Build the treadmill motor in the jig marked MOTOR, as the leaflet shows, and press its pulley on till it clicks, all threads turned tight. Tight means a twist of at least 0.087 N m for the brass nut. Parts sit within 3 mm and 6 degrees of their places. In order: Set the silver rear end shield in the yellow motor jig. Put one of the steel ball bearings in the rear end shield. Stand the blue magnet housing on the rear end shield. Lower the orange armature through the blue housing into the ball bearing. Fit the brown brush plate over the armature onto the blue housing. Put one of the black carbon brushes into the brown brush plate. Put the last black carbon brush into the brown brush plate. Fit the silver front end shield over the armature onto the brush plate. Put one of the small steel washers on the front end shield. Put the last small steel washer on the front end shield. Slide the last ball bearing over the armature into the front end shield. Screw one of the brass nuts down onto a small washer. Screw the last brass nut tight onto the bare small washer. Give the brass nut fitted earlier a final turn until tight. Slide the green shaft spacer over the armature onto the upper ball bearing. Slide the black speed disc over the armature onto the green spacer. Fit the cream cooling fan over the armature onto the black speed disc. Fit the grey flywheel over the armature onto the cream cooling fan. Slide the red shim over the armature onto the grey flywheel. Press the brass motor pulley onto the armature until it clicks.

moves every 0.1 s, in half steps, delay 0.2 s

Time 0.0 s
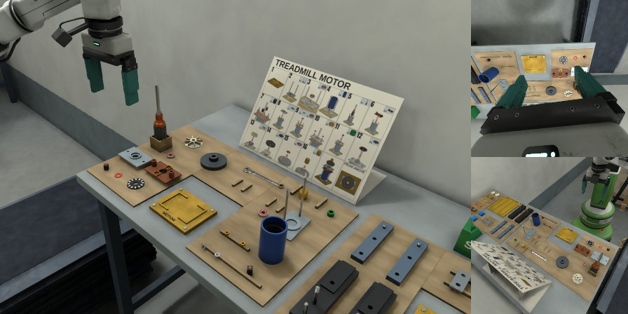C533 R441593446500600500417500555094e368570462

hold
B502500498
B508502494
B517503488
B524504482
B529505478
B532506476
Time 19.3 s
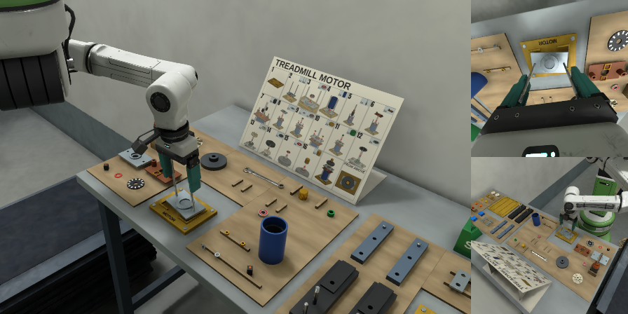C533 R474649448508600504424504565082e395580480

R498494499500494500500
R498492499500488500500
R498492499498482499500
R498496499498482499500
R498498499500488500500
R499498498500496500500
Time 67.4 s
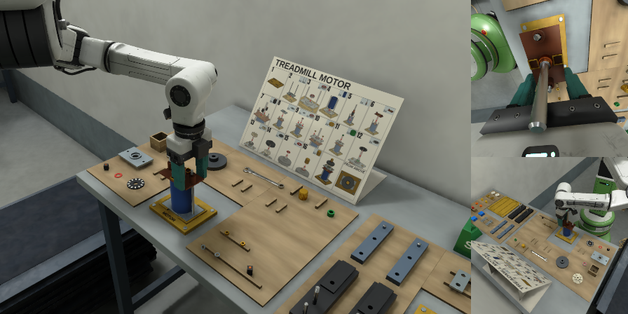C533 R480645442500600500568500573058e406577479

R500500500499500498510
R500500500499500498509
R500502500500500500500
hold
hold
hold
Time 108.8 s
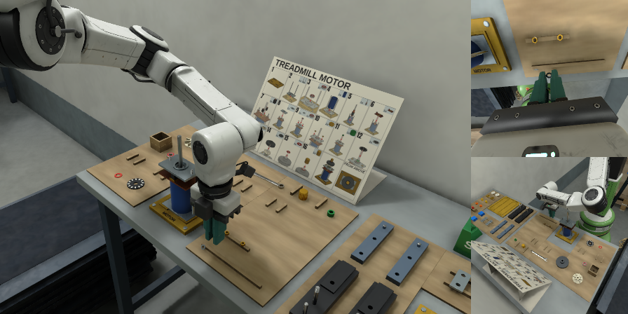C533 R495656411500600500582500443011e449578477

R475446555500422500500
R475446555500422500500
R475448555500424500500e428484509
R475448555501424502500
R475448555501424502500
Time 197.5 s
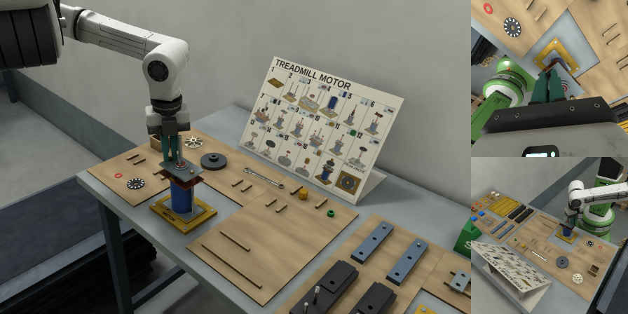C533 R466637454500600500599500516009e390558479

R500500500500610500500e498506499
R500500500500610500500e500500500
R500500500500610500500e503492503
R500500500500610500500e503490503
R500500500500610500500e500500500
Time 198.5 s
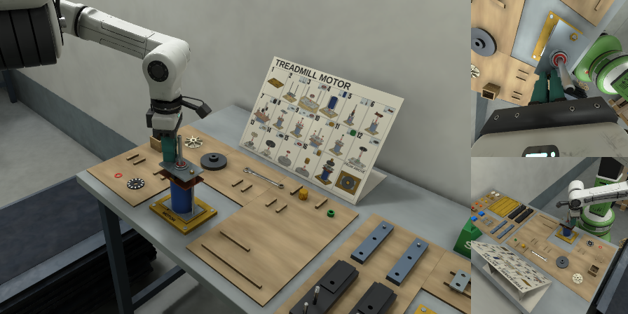C533 R466637454500600500490500400009e391555480

hold
R499500498500482500500
R499496498500438500500
R500494500500398500500
R500496500500382500500e477556480
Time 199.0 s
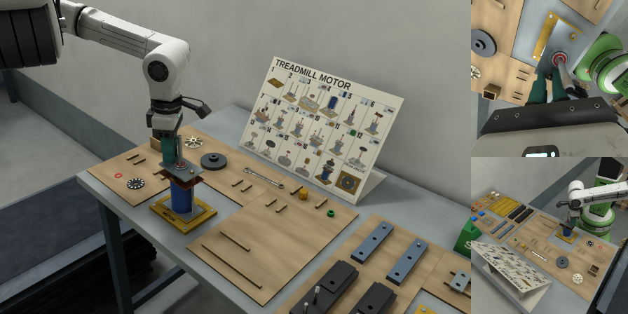C533 R466637454500600500494500400016e391556480

R502498501502380499500
R500500500502380499500
R500500500500380500500
R500500500500380500500
R500498500500380500500
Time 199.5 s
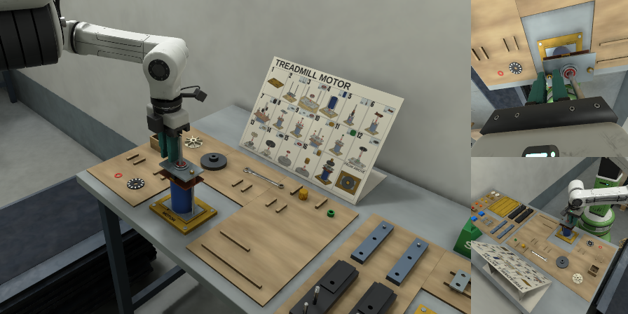C533 R466636454500600500581500442016e387569475

R500500500502380499500
R499500498500380500500
R500500500500380500500
R500500500500380500500
R500500500500380500500e510570455
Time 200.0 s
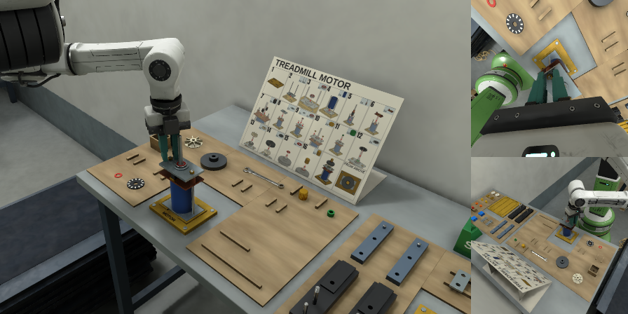C533 R466636454500600500589500545016e385584467

R500498500501380502500
R499500498501382502500
R499500498500382500500e515548460
R500500500500386500500e506518484
R500500500500390500500e501502498
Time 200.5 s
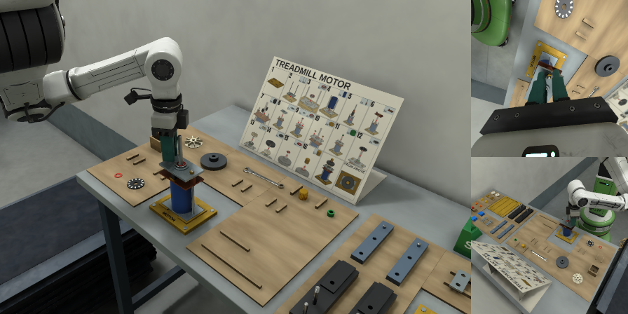C533 R466636454500600500501500600016e387602456

R500500500500392500500e501504498
R500500500500392500500e503506497
R500498500500390500500e502500499
R500500500500390500500e505510490
R500500500500388500500e507514488
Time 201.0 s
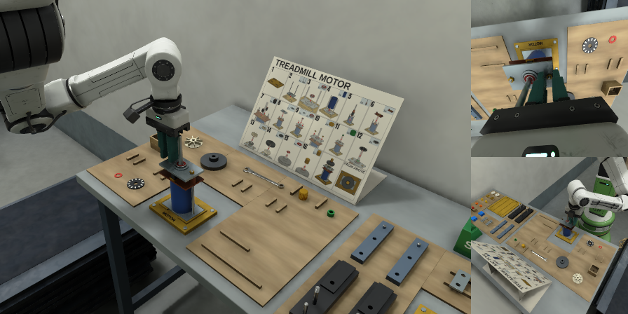C533 R466636454500600500421500562016e388605453

R500500500500384500500e504508493
R500498500500382500500e502500499
R500498500500380500500e500500500
R500500500500380500500e500500500
R500500500500382500500e498500501
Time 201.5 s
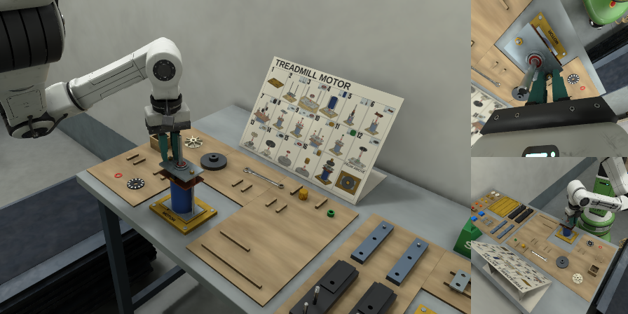C533 R466636454500600500411500455016e389607451

R500500500500414500500e498500501
R500500500500462500500
hold
R499498498502500499500
hold
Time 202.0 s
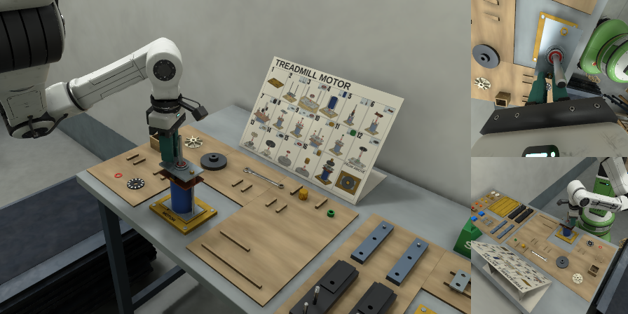C533 R466636454500600500472500404016e389607451

R500500500500500500500
hold
hold
Re496492507
R500502500500500500484e493486510
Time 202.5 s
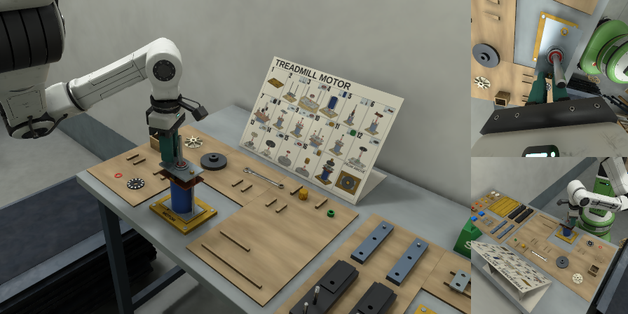C533 R466636454500600500473500404016e389607451

R500504500e496490507
hold
hold
hold
hold
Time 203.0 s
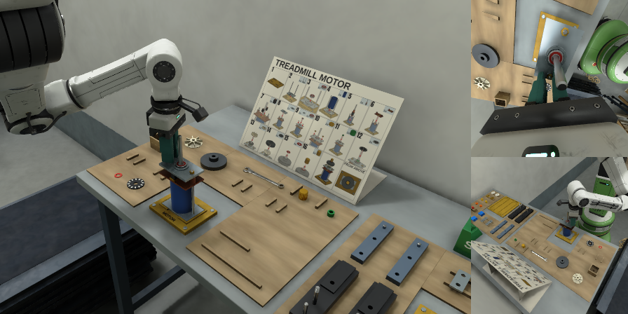C533 R466637454500600500472500404012e388606452

R500498500500508500500
R500498500500548500500
R500498500500592500500e485448542
R500498500500614500500
R500498500500620500500e488430551
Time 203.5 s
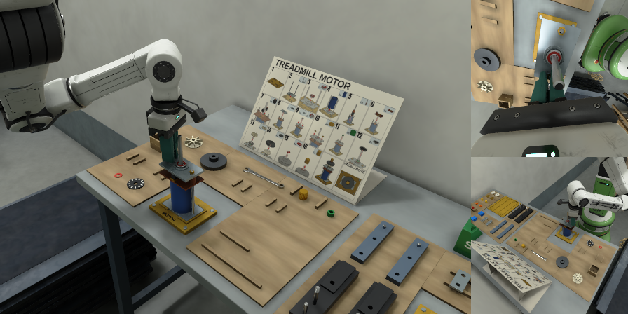C533 R466637454500600500459500409009e388604454

R500498500500622500500
R499498498500620500500
R499498498502620499500e501432539
R499498498500612500510
R499498498501572502507
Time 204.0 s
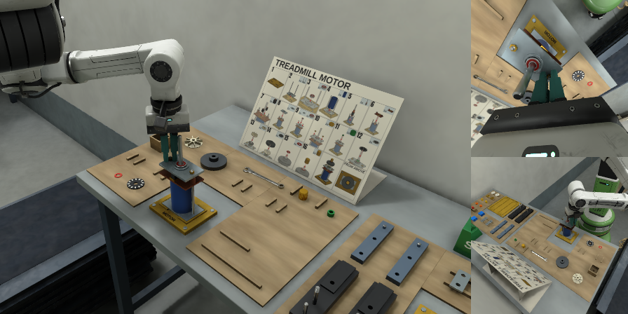C533 R466637454500600500400500492009e385587466

hold
R500498500500504500500
hold
hold
R500500500500492500500
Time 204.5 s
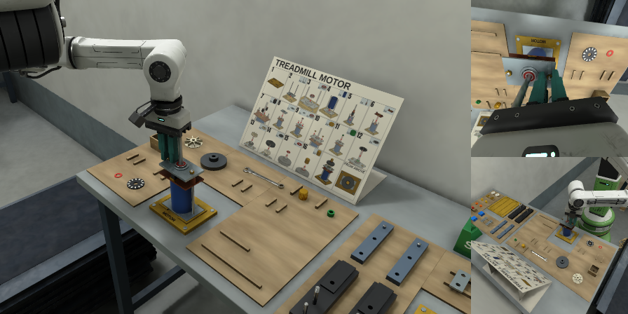C533 R466637454500600500410500544016e385578471

R499498498500458500500
R499494498500418500500
R500494500500398500500e500540477
R501498502500394500500e501518489
R500500500500394500500e499502498
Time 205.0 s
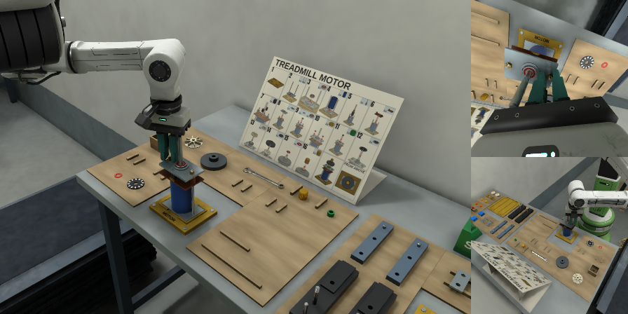C533 R466636454500600500401500516015e385583468

R500500500500396500500e501506496
R500498500500396500500
R500500500500394500500e504550470
R499500498500394500500
R500498500502402499500
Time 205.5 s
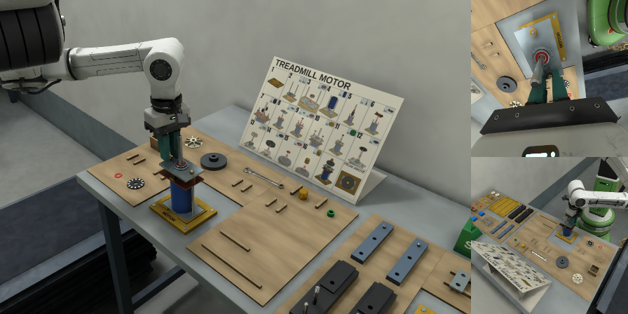C533 R466636454500600500430500428016e385588465

R500498500500438500500
R500500500500476500500e503508495
hold
hold
hold
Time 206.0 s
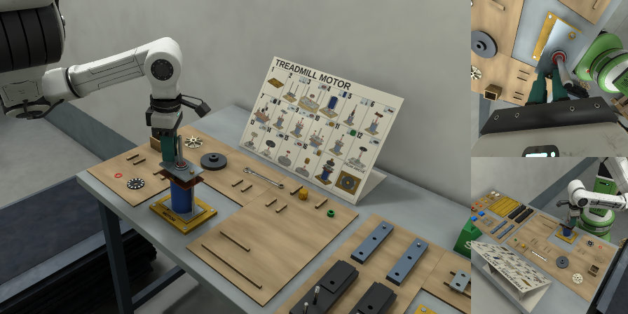C533 R466636454500600500490500401016e386598458

R500502500
R500506500500500500484
hold
hold
hold
hold
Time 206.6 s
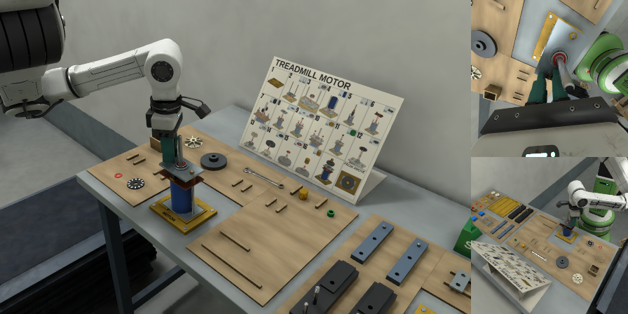C533 R466637454500600500490500401016e386598458

hold
R500500500500508500500
R500500500500546500500
R500500500500588500500e493450533
R500500500500608500500
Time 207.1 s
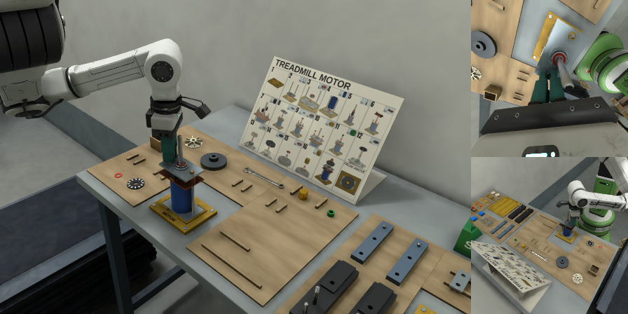C533 R466637454500600500488500401009e386598458

R500498500501612502500e498436542
R500498500502612501500
R500498500500612500500e502436537
R499498498500614500500
R499498498500614500500
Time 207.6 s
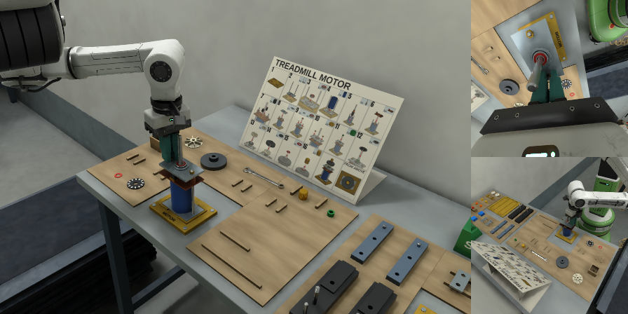C533 R466637454500600500414500449009e385584468

R499498498500612500500e510440528
R500498500500612500500
R500498500500614500500
R499498498500614500500
R499498498500612500500e518448520
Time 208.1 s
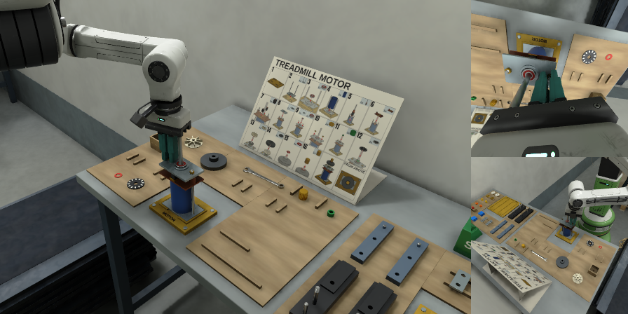C533 R466637454500600500412500548009e387568475

R500498500500612500500e517456516
R500498500500614500500e508482506
R500498500502614499500e502494501
R500498500502612499500e502500499
R500498500500612500500e504496501
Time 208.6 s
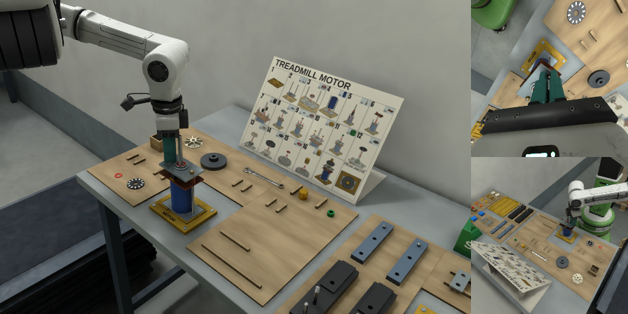C533 R466637454500600500485500599009e390558479

R500498500500612500500e502500499
R500498500500614500500e498504499
R500498500500614500500e498504499
R500498500500614500500e500500500
R500498500500614500500e502496501
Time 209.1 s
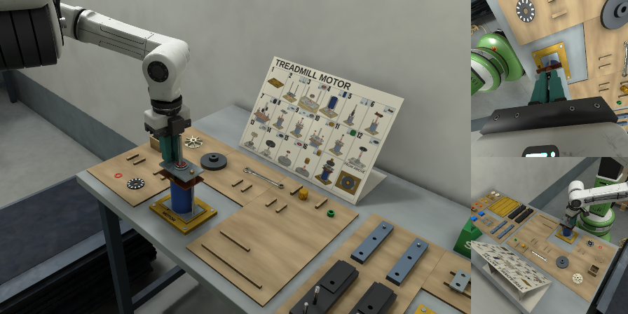C533 R466637454500600500577500564009e390558479

R500498500500606500500e502496501
R500498500500568500500
hold
hold
hold
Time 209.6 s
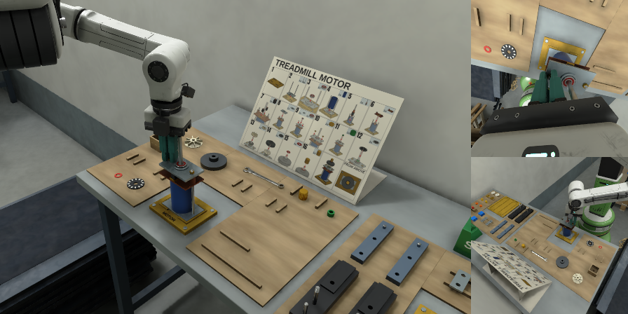C533 R466637454500600500595500469009e391557479

hold
hold
R499496498
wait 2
R499496498500548500500e494512495
R499496498500586500500
R499496498500568500500e503490503
R500496500500528500500
hold
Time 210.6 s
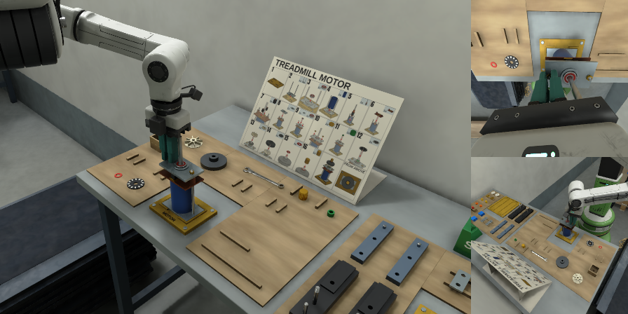C533 R466637454500600500581500441009e390558479

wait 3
R499494498
hold
hold
R499494498500548500500e498496501
R499494498500586500500e498496501
R499494498500568500500
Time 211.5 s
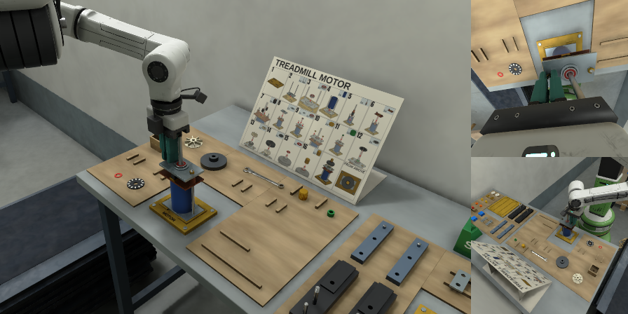C533 R466637454500600500573500432009e391557480

R500494500500528500500
hold
hold
hold
R500496500500500500510
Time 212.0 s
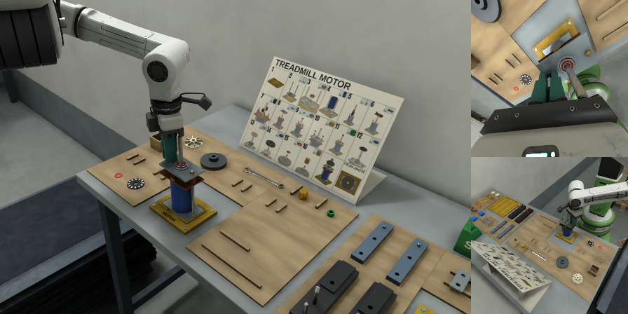C533 R466637454500600500539500408010e391556480

R500496500500500500503
hold
R499496498
hold
hold
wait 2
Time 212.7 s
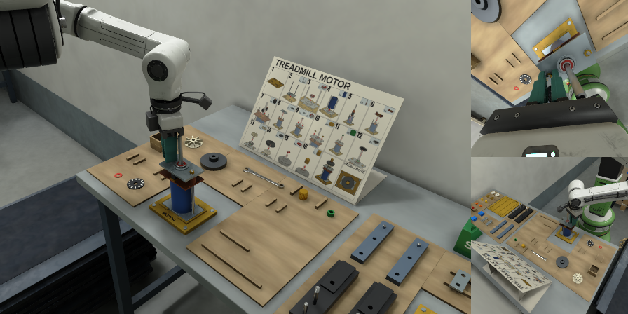C533 R466636454500600500539500408013e391556480

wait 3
R500502500
hold
hold
R500500500
hold
hold
R499484498500496500500e495502497
R499470496500490500504e486510494
R497476488500468500500
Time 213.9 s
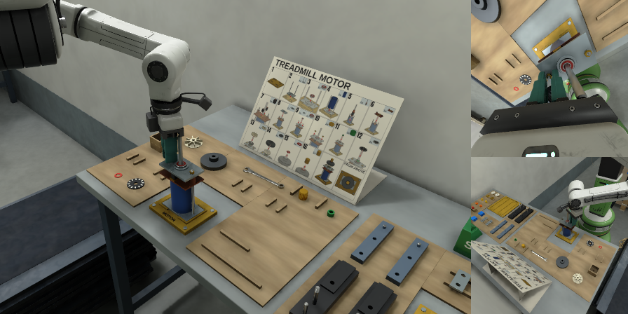C533 R466637454500600500539500408013e391556480

R492492479500446500500
R490500472500426500500
R490500467500416500500
R498500465500410500500
R507498467500410500500
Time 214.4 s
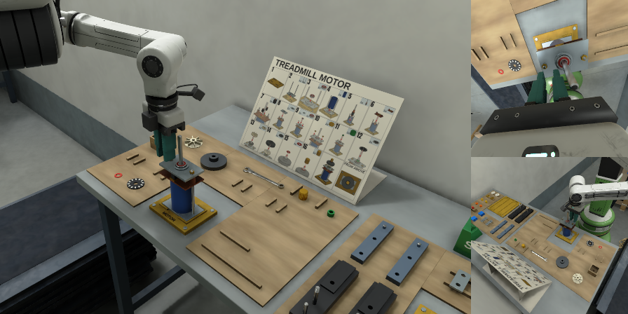C533 R465633449500600500575500434017e388562477

R513500467500410500500
R516500468500410500500
R522500475500410500500
R528498481500410500500e540532501
R531500487500410500500e548504515
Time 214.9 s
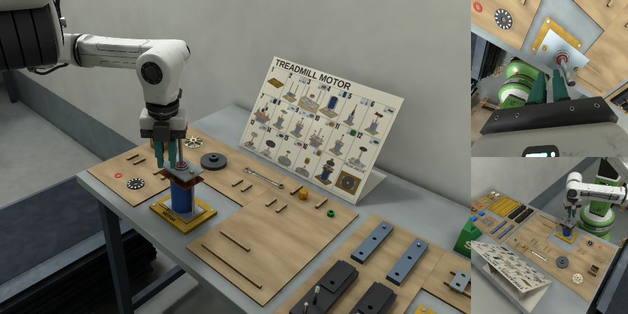C533 R467633441500600500600500509017e390577474

R532500488500410500500e548500515
R533500499500410500500e542496515
R533500507500410500500e535506506
R531500512500418500500e529498508
R526500511500428500500e522504504
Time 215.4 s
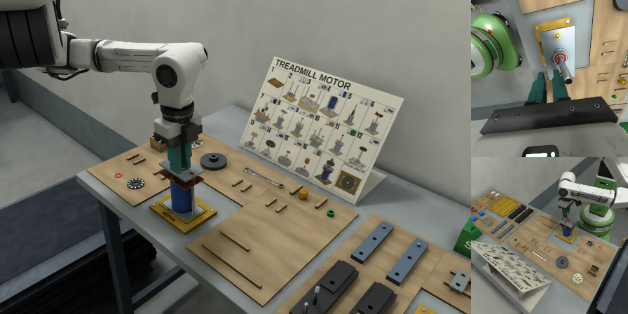C533 R475633439500600500561500579017e401581476

R519506509500448500500e512512499
R512514505500468500500
R505518503500486500500
R500516500
R499510498
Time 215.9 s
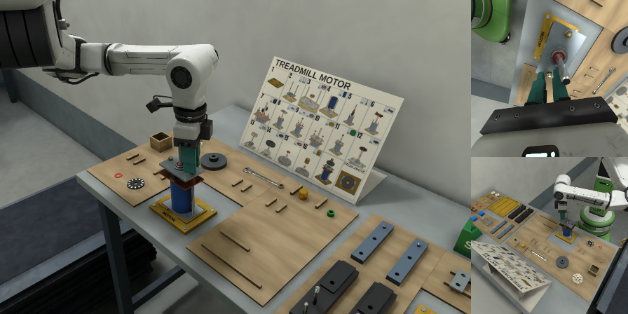C533 R481635441500600500516500599017e406583476

hold
R500500500
hold
hold
hold
R500500500500500500483
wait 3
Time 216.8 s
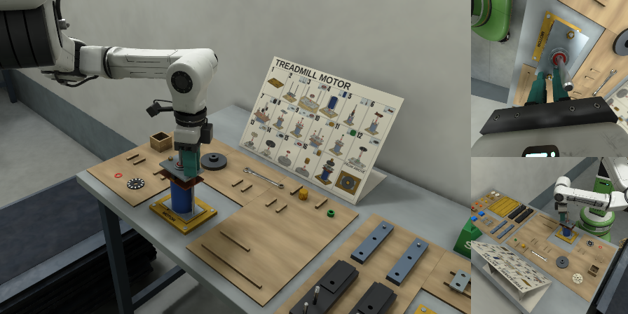C533 R481637441500600500516500599017e406584475

hold
hold
R500500500500508500500
R500500500500544500500
R500500500500582500500
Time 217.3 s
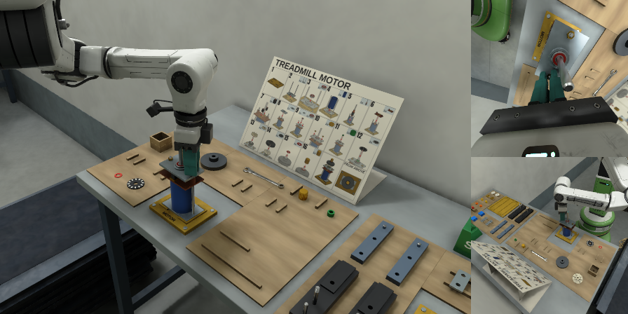C533 R481637441500600500517500599009e406584475

R500500500500604500500
R500498500500600500500
R500498500500564500500
R500498500502526499500
hold
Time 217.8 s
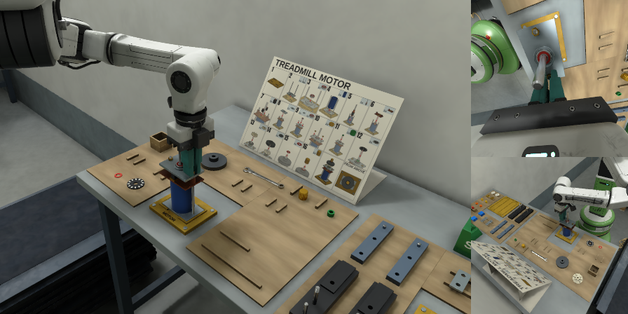C533 R481637441500600500578501563009e408575480

hold
R500498500500548500500
R500498500500586500500
R500498500500568500500
hold
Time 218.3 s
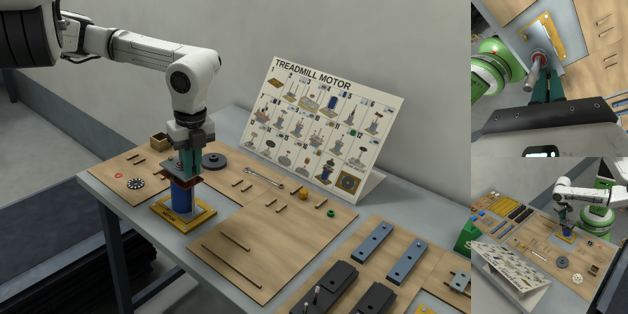C533 R481637441500600500592500540009e409572481

R500498500500506500500
hold
hold
R500498500500548500500
R500498500500586500500
R500498500500568500500
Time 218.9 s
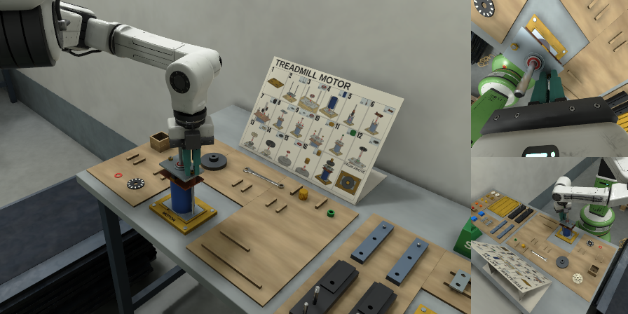C533 R481637441500600500598500521009e410567483

R500498500500528500500
hold
hold
R500498500500500500510
R500498500500500500503
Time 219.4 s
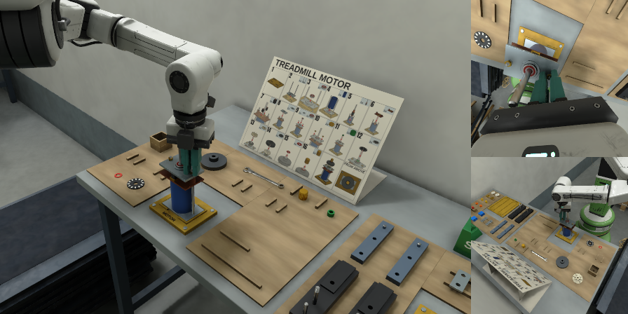C533 R481637441500600500598500479010e412562484

hold
hold
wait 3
R499480498
R499456498e502466508
R500432500e500456508
